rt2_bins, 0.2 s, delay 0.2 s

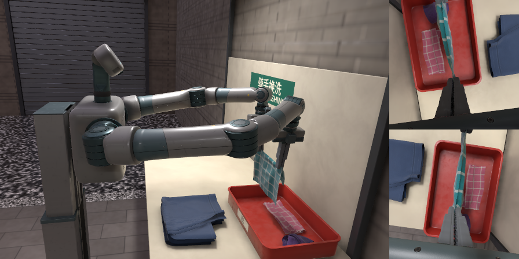R 758 -150 320, -1 13 -99, 100 -1 -1, 3. L 759 42 320, -1 -12 -99, -100 1 0, 3. Base. Camera 181 -1088 775, 21 93 -29, 98 -21 4

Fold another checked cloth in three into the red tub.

0 115 125 115 127 117 128 252 115 124 115 128 117 129 247 128 128 128
